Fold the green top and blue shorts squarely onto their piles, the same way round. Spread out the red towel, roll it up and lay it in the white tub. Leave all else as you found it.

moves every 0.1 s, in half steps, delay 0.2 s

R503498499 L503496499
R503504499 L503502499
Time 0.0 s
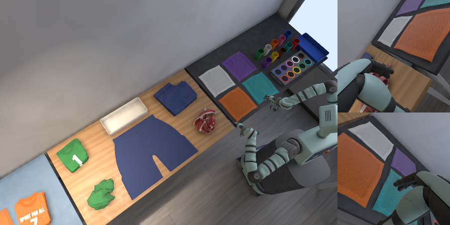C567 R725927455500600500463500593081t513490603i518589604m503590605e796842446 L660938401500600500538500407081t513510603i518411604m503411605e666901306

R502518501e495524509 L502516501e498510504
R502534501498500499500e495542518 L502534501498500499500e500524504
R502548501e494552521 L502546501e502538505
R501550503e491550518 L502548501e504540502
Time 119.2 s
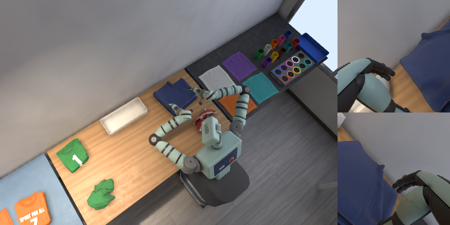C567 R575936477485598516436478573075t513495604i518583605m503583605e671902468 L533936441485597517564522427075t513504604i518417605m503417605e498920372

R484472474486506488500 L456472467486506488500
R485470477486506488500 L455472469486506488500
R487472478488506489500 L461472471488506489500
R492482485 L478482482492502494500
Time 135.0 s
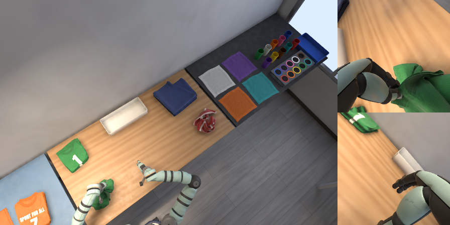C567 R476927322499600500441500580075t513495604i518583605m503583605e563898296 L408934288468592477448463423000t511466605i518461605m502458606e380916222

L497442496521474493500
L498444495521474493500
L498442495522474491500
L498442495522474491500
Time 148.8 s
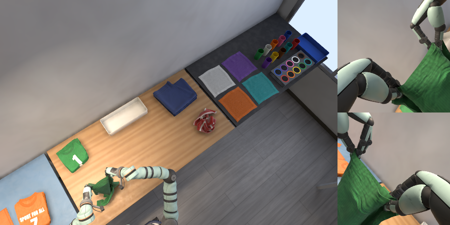C567 R428877304463592487417474549000t513534605i518541605m503539606e523887303 L405873285490593535525536410000t511464604i518460605m503459606e376889209

R500450496520512510500 L499484493504504500500
R500454496519510507500e493478487 L499484493
R502470496512506504500e497486492 L499488493
hold
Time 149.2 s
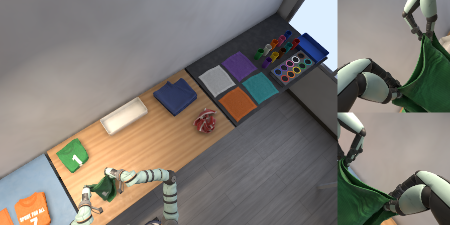C567 R428867305456590504424461551000t513535605i518541605m503539606e522882300 L405869284491592537522539410000t511464604i518460605m503459606e376888208

hold
hold
hold
hold
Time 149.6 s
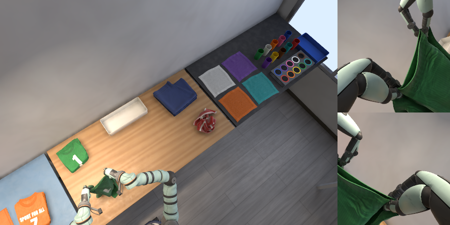C567 R428863305455589510426457551000t513535605i518541605m503539606e522880299 L404868283491592538521539410000t511464604i518460605m503459606e376888208

L504496497
hold
hold
hold
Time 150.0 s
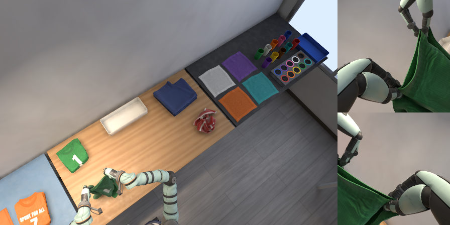C567 R428863305455589510426457551000t513535605i518541605m503539606e522880299 L404868283491592538521539410000t511464604i518460605m503459606e376888208

L502498496t507465479i496523486m502513492
Lt504480490i498510495m501502497
Lt502508500i500484502m501487500
Lt501527501i501473501m500472500
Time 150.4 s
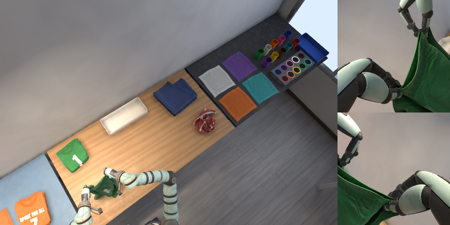C567 R428864305455589510426457551000t513535605i518541605m503539606e522880299 L405868284491592538521539410000t511464604i518460605m503459606e376888208

Lt501530500i498472500m501474499
Li498479498
Lt500509499i498491499m500493499
hold
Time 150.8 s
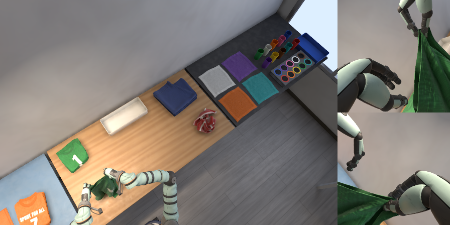C567 R428864305455589510426457551000t513535605i518541605m503539606e522880299 L405868283491592538521539410034t513483605i520438606m503436606e376888208

hold
hold
hold
hold
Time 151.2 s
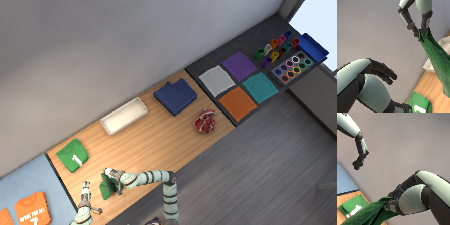C567 R428864305455589510426457551000t513535605i518541605m503539606e522880299 L405868283491592538521539410051t512493604i518429605m503429605e376888208

hold
hold
hold
hold
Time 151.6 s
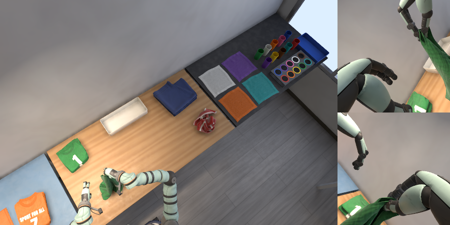C567 R428864305455589510426457551000t513535605i518541605m503539606e522880299 L405868283491592538521539410051t512492604i518429605m503429605e376888208

hold
L494488481500504500500
L488478462500508500500
L484474456502508501500
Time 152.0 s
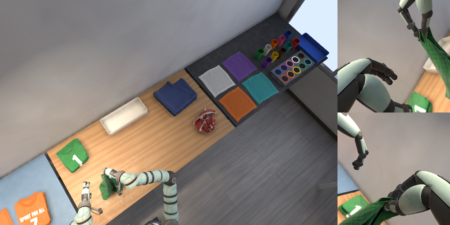C567 R428864305455589510426457551000t513535605i518541605m503539606e522880299 L405868283491592538521539410051t512492604i518429605m503429605e376888208

L484472456500508500500
L485474459500510500500
L485478459500510500500
R501496498 L483498458500510500500
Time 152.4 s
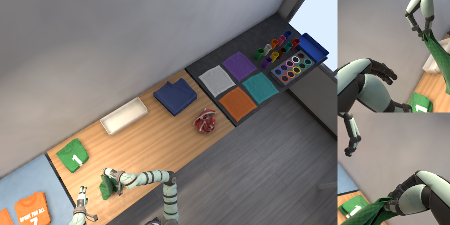C567 R428863305455589510426457551000t513535605i518541605m503539606e522880299 L401864275493592538516539409051t512492604i518429605m503429605e373887202

L481518457500512500500
L479528458500512500500
L480528461498512499500e471544474
L482528460498514499500
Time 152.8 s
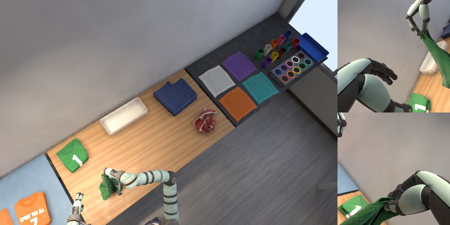C567 R428863305455589510426457551000t513535605i518541605m503539606e522880299 L398864267496592539508540409051t512492604i518429605m503429605e368890195

L482528460500514500500
L481526459500512500500
L483524462497512501500
L491514478
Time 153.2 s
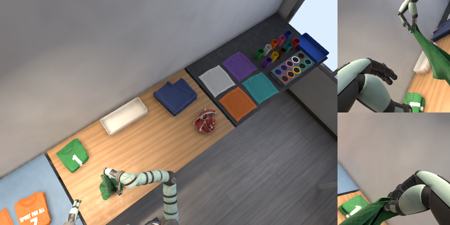C567 R427863305455589510425457551000t513535605i518541605m503539606e522880299 L393871258501592540499540408051t512492604i518429605m503429605e362898187

L499502493
L503498499
L503498499500500500500
hold
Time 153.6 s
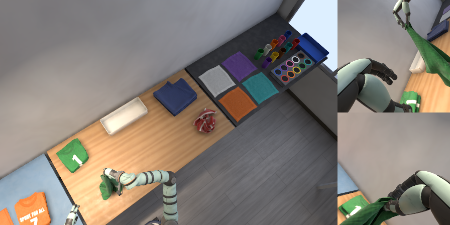C567 R427863304455589510425457551000t513535605i518541605m503539606e522880299 L390875253502592539494539408051t512492604i518429605m503429605e359902182

hold
hold
hold
L503496499
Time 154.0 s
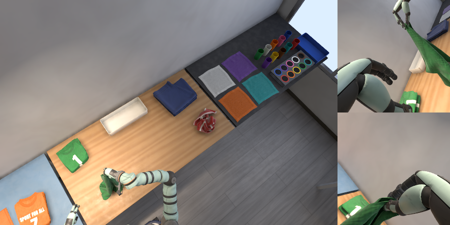C567 R427863305455589510425457551000t513535605i518541605m503539606e522880299 L390875253503592539494539408051t512492604i518429605m503429605e359903182

hold
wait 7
R505494498504490500500
R510490498509478500500
R512488499512474499500
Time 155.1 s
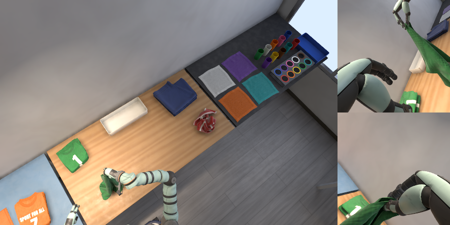C567 R427863305455589510425457551000t513535605i518541605m503539606e522880299 L390875253502592539494539408051t512492604i518429605m503429605e359902182

R512488499512476499500
R510490498510476498500
R510490498511474496500
R510488498511474496500
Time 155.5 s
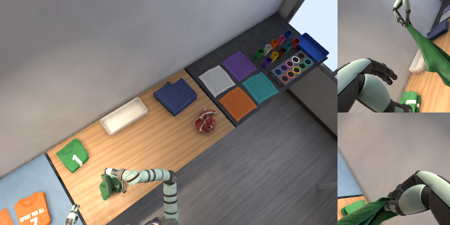C567 R429862305454588509418454534000t513535605i518541605m503539606e523883301 L390875253502592539494539408051t512492604i518429605m503429605e359902182

R509488500510474498500
R509488500510476498500
R510490498512476499500
R511490496512474499500
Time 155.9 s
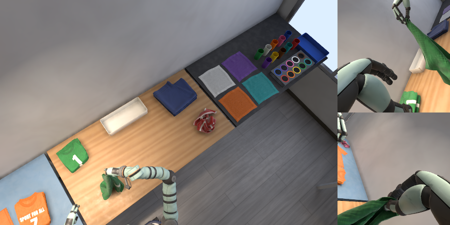C567 R431860305455589507412454513000t513535605i518541605m503539606e522885302 L390875253502592539494539408051t512492604i518429605m503429605e359902182

R510488498510474498500
R509488500510476498500t506537477
R510490498510476498500
R510488498511474496500
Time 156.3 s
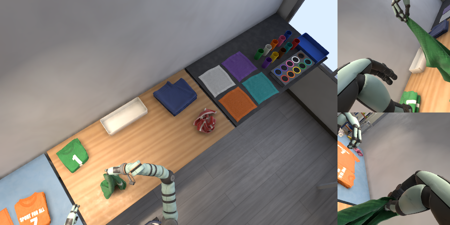C567 R432858305454589506411455492000t512535605i518541605m503539606e519886302 L390875253502592539494539408051t512492604i518429605m503429605e359902182

R510488498513474497500
R511490496512476499500
R510490498510476498500
R510488498510476498500
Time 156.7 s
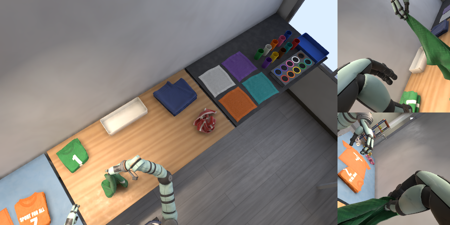C567 R434856305455589505414458471000t512535605i518541605m503539606e515885301 L390875253502592539494539408051t512492604i518429605m503429605e359902182

R510488498510478498500
R505492498507486499500
R504496497
hold
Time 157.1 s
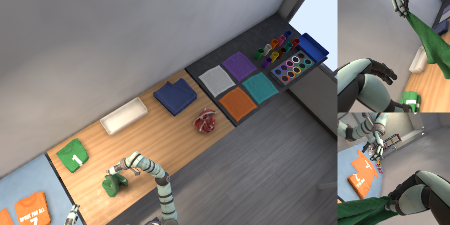C567 R436855305455589503420462453000t512535605i518541605m503539606e511882299 L390875253502592539494539408051t512492604i518429605m503429605e359902182

hold
hold
hold
R504496497
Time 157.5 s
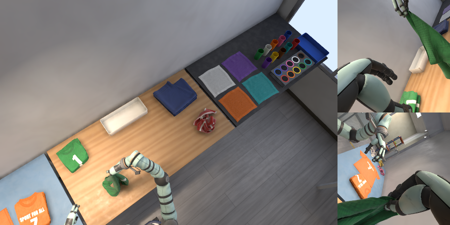C567 R436855305455589503421462451000t512535605i518541605m503539606e511882299 L390875253502592539494539408051t512492604i518429605m503429605e359902182

R505496498
hold
hold
hold
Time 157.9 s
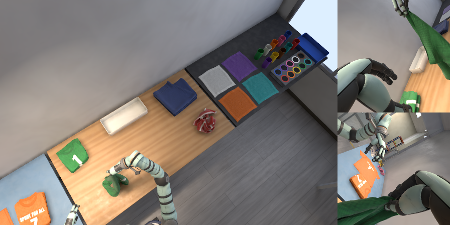C567 R436854305455589503421462451000t512535605i518541605m503539606e511882299 L390875253502592539494539408051t512492604i518429605m503429605e359902182

hold
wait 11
R504498497
R507498495 B502500501
R508496493 B504499502
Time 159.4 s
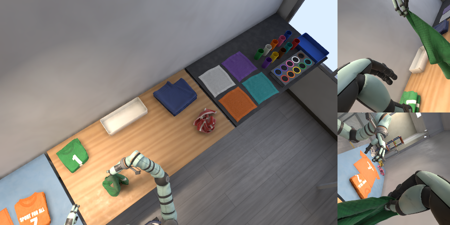C567 R436854305455589503421462451000t512535605i518541605m503539606e511882299 L390875253502592539494539408051t512492604i518429605m503429605e359902182

R509498491 B505499502
R513498491 B506498502
R516496486 B508498503
R520496483500502500500 B510498505
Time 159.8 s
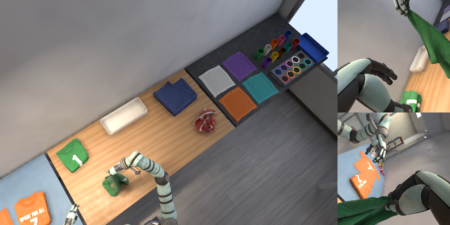C567 R436855305455589503421462451000t512535605i518541605m503539606e511883302 L389875254502592539494539408051t512492604i518429605m503429605e358903183

R521498481 B511498505
R520498479501502498500 B512497505
R522496478 B513497505
R525496477500502500500 B514497506
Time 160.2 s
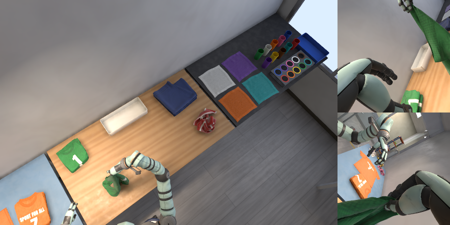C567 R437855305455589503421462451000t512535605i518541605m503539606e512884306 L387875256502592539495539408051t512492604i518429605m503429605e357903185

R526496475 B515497507
R526498475500502500500e528502503 B515496507
R526498475 B516496506
R529496474498502499500 B516497506
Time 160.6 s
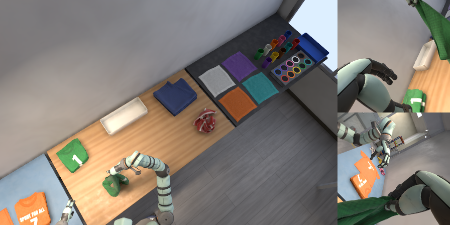C567 R437855305455589504421463451000t512535605i518541605m503539606e511884313 L383875260501592539497539408051t512492604i518429605m503429605e354903188

R526496475498502499500 B516497507
R524496474500502500500 B515496507
R524496474 B514496506
R528496476500502500500 B514497506
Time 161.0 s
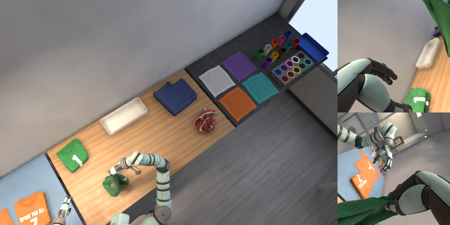C567 R436855305456590503421463451000t512535605i518541605m503539606e512884322 L377875265500592539499539408051t512492604i518429605m503429605e350902193

R525496477 B513497506
R519496480500502500500 B512497505
R518496482 B511498504
R518496482 B510498504
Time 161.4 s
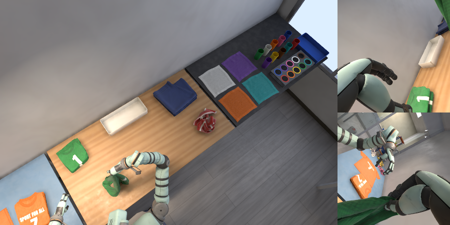C567 R437855305455589503421463451000t512535605i518541605m503539606e511884328 L373875268499592539501539408051t512492604i518429605m503429605e348903195

R514496485500500500500 B508498504
R513496488 B507499503
R510496489 B505499502
R506496492 B503499501
